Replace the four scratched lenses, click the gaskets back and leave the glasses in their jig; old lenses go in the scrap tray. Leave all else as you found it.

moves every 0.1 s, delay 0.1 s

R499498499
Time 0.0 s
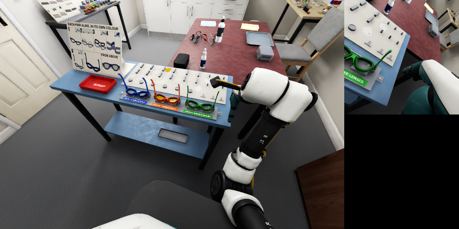C551 R556601336500600500536500593096t515488623i521606624m504606625r487607622l472604602e541616267 E521547

R498496499
R498491499e500493499
R498485500e499486498
R498478500501500499500e500478497
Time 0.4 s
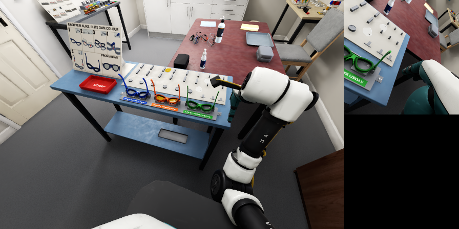C551 R556600336500600500536500593096t515488623i521606624m504606625r487607622l472604602e541616267 E521547

R498475499e500476498
R498471499e501473500
R498472500e501473500
R498475500e501474498
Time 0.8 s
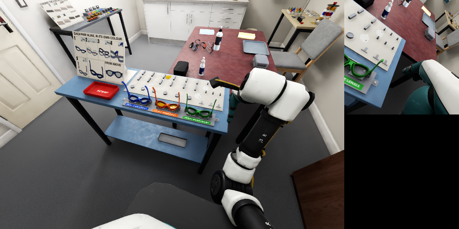C550 R558599339501600501536499593096t515488623i521606624m504606625r487607622l472604602e542617271 E521547

R498476499e500475497
R499473498e500475498
R499471498501500499500e500474499
R498470499e500475499
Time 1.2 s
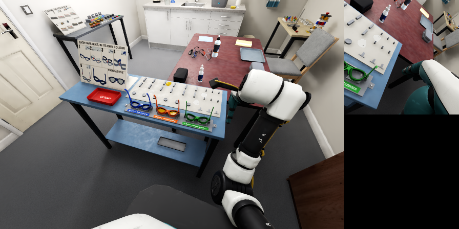C548 R559599342501600501536499593096t515488623i521606624m504606625r487607622l472604602e544616273 E521547

R498471499501500500500e499475499
R498470499501500500500e500474500
R499472499e500475499
R498474499501500500500e499476498
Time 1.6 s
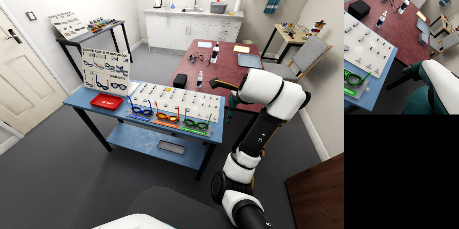C548 R559597343502600502536497593096t515488623i521606624m504606625r487607622l472604602e544615274 E521547

R498473499e499476499
R498473499e499476499
R499476499e499478498
R499482499500500499500e498481495
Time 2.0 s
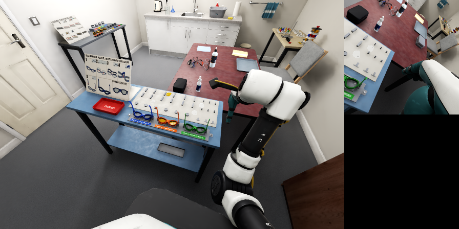C547 R559597344502600503536497593096t515488623i521606624m504606625r487607622l472604602e545615275 E521547

R499487499e498487496
hold
hold
hold
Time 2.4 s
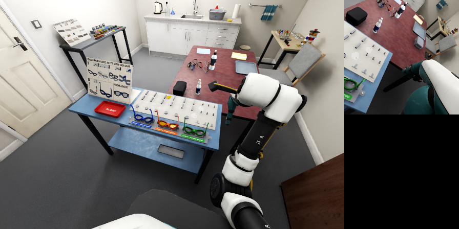C547 R560599344503600503536496593096t515488623i521606624m504606625r487607622l472604602e544615274 E521547

hold
hold
hold
E493500
E471500
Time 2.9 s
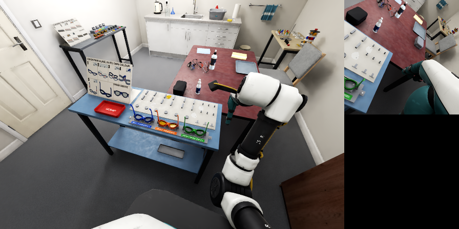C547 R560598344502600503536496593096t515488623i521606624m504606625r487607622l472604602e544615274 E521547

E438500
E405500
E382500
E376499
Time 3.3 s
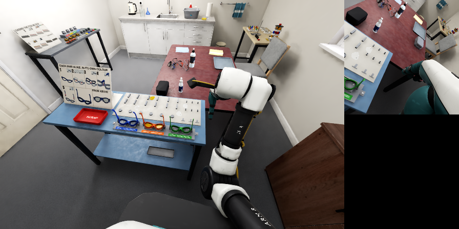C547 R535598354502600503516496599096t515488623i521606624m504606625r487607622l472604602e534615282 E510547

E387499
E415500
hold
hold
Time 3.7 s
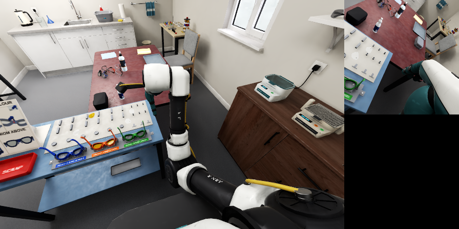C547 R473598355500600504468496595096t515488623i521606624m504606625r487607622l472604602e506615292 E482547

hold
hold
hold
hold
hold
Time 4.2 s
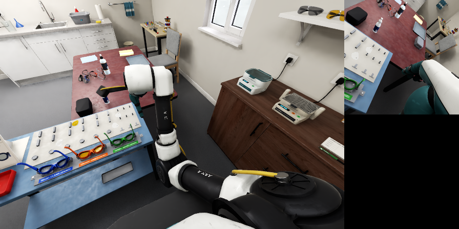C547 R463598353500600504461496592096t515488623i521606624m504606625r487607622l472604602e501615292 E477547

hold
R500498500501500500500
R503498503502501499500
R506498507504502498500
R510497512506502497500
R513497516508502495500
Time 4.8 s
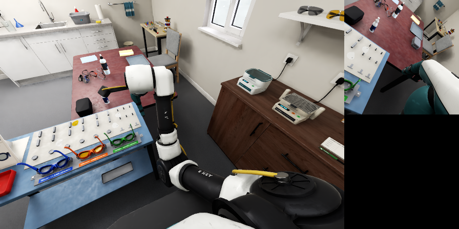C547 R465598355501600507462494592096t515488623i521606624m504606625r487607622l472604602e502615292 E477547

R517496520510503493500
R521494523512504492500
R526492526514504490500
R530490529515505489500
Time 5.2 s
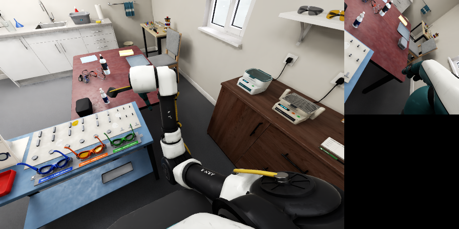C547 R473596365511597521465484592096t515488623i521606624m504606625r487607622l472604602e505616294 E477547

R534487531517505487500
R538483531519505484500
R542478530520506481500
R545473530521507479500
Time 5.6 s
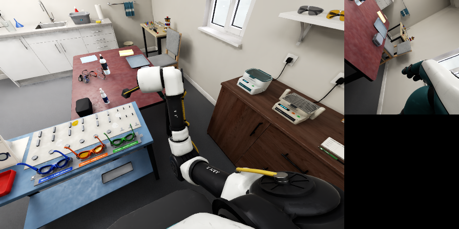C547 R488591379531585542467469589096t515488623i521606624m504606625r487607622l472604602e512617297 E477547

R547468528521507477500
R549462524522507474500
R550456520522508471500
R549450515523509467500
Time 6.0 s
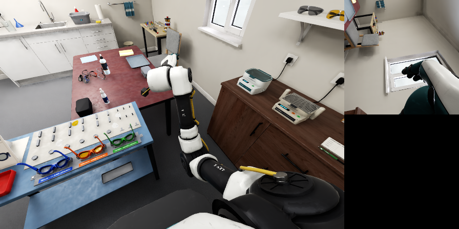C547 R506579390556560557464456582096t515488623i521606624m504606625r487607622l472604602e522618301 E477547

R546445509523510465500
R542440502523511463500
R537437496522512460500
R528438490521512458500
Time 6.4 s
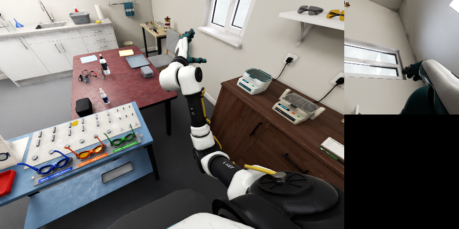C547 R528552395582501557450452572096t515488623i521606624m504606625r487607622l472604602e534618304 E477547

R517442486520512456500
R504452483519510456500
R492467483516507455500
R480484485513504455500
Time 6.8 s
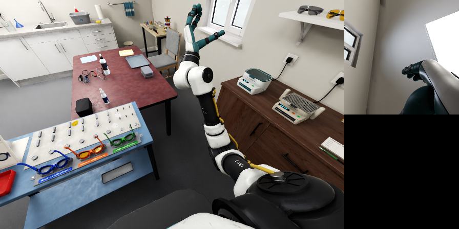C547 R533529389571440537436467570096t515488623i521606624m504606625r487607622l472604602e548617305 E477547

R471497486510501456500
R463505485510499455500
R459506481512501454500
R460503478517504455500
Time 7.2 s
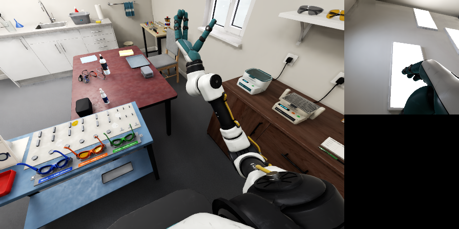C547 R519527383522405523427500568096t515488623i521606624m504606625r487607622l472604602e566615301 E477547

R462500475523506457500
R465498473527507459500e523482503
R468499472529508463500e520481505
R472500472531508467500
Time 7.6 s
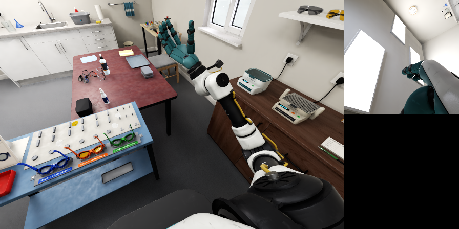C547 R503529372466406492439516577096t515488623i521606624m504606625r487607622l472604602e577610300 E477547

R476505473533507468500
R480509474534506469500
R484512476536505470500
R490514480537504471500
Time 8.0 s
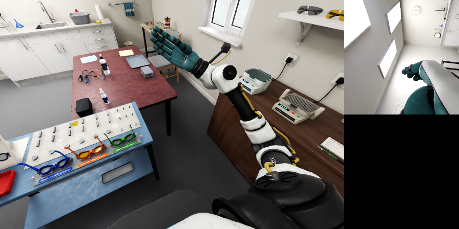C547 R493534360429441461451501587096t515488623i521606624m504606625r487607622l472604602e583603302 E477547

R496517485538503472500
R503519491538502472500
R510520497538502472500
R517519502537502472500
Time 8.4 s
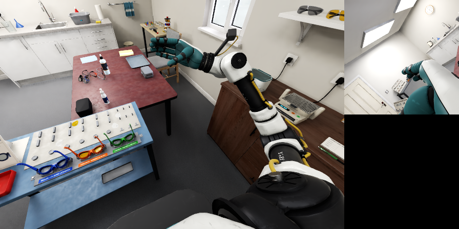C547 R493544355415498448450475583096t515488623i521606624m504606625r487607622l472604602e588595305 E477547

R524518506536501472500
R529517509534499473500
R533515510531498474500
R536512510528498475500
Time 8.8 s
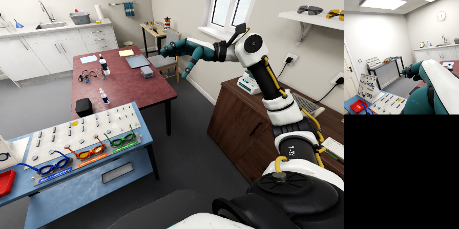C547 R502553358422546458439460569096t515488623i521606624m504606625r487607622l472604602e593585307 E477547

R538509510525497476500
R539506509522497477500
R539504508519496479500
R539502506517496480500
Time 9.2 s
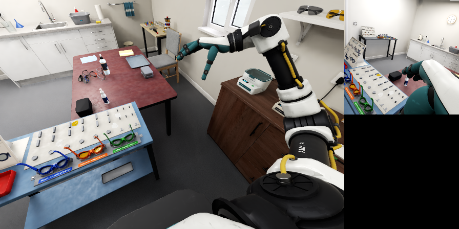C547 R518559363444580479424461551096t515488623i521606624m504606625r487607622l472604602e597577306 E477547

R536500504514496482500
R534499503512496483500
R531498502510496485500
R528497501508497487500
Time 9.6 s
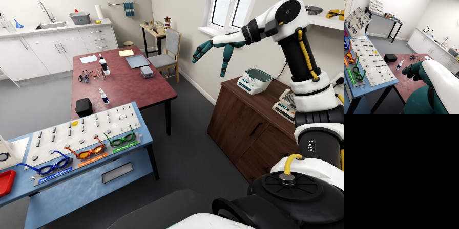C547 R536560366470595497412474538096t515488623i521606624m504606625r487607622l472604602e601570305 E477547

R524496500507497489500
R520496500505498490500
R515497500504498493500
R510498499503499495500
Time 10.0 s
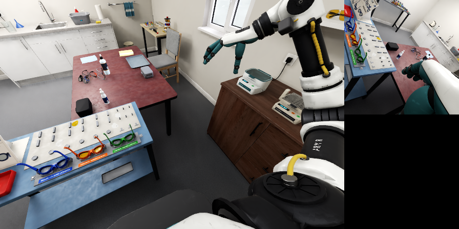C547 R546560367484599504407484533096t515488623i521606624m504606625r487607622l472604602e602567304 E477547

R506498499501499497500
hold
R499498500500500499500
hold
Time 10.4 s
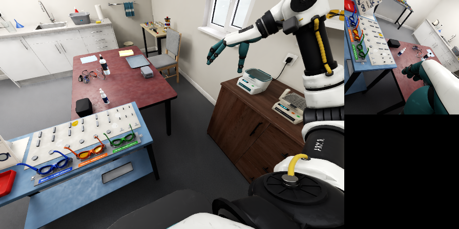C547 R549560367487599506406486532096t515488623i521606624m504606625r487607622l472604602e603566304 E477547

hold
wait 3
R498497498
R497497498
hold
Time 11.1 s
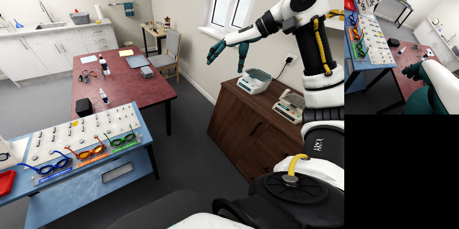C547 R549560367488599506406487532096t515488623i521606624m504606625r487607622l472604602e602566304 E477547

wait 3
Rr500498500
Ri501500500m501500500r500475500l501490505
Ri502500500m502500500r501445484l504460505
Ri502500500r502441459l507438483
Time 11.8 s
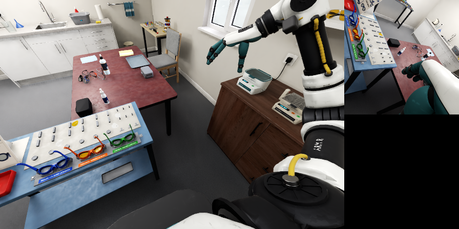C547 R549559367488599506406487532096t515488623i521606624m504606625r487600622l472602603e602566304 E477547

Rr502462446l506448457
Rr502488462l503476456
Rl500498474
Rl500500493
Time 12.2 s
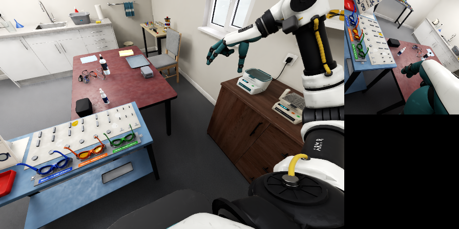C547 R549559367488599506406487532096t515488623i523606624m506606625r490540575l479538576e602566304 E477547

R499497499t500506501i501490501m500493500r500500499l500501496
R499496499t500512501i501485501m500488500
R498496500t500513501i500486500m500488500
R498497500t500513500i500489500m500488500
